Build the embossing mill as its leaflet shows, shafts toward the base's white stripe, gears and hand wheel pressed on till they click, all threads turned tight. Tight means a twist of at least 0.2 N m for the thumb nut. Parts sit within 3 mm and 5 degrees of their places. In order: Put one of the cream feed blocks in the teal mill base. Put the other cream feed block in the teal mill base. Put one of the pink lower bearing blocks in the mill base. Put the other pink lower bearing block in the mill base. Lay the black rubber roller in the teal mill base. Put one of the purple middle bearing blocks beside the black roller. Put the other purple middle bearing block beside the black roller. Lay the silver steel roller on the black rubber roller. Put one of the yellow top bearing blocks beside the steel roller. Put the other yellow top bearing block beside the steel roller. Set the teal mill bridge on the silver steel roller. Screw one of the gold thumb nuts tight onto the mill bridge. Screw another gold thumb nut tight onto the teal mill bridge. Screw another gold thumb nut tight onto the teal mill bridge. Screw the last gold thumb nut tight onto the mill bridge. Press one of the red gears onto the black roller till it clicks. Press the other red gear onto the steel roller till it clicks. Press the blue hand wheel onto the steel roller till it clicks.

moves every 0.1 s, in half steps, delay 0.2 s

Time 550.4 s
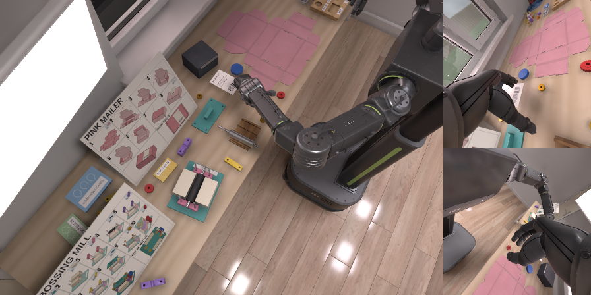C567 R620702469500600500459500409022t513522605i520557606m505557605r492534556l482533550e685673535 L526762420498600506521506403081t512510603i520411604m506411605r492466555l482467550e567699334

hold
hold
hold
hold
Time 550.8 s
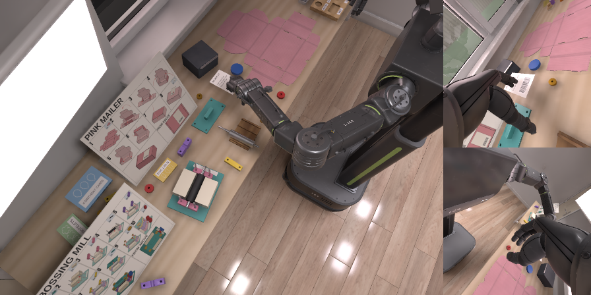C567 R620702469500600500459500409022t513522605i520557606m505557605r492534556l482533550e685673535 L521762419499600504538505408081t512510603i520411604m506411605r492466555l482467550e567699334

hold
L499498498500496500500
L481500490499480498500
L461500484501460497500
L448502474503446497500
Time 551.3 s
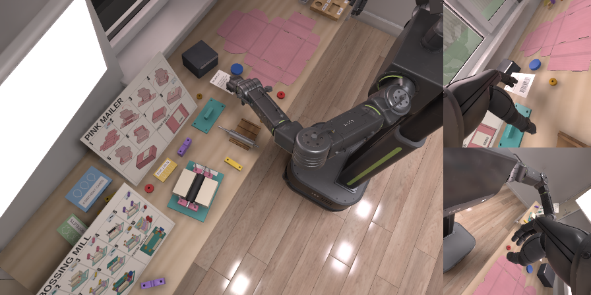C567 R620702469500600500459500409022t513522605i520557606m505557605r492534556l482533550e685673535 L521762419498600504540505408081t512510603i520411604m506411605r492466555l482467550e567699334

L448504467507442497500e502510495
L451506460510442498500
L455510454515442500500
L457512453518442501500
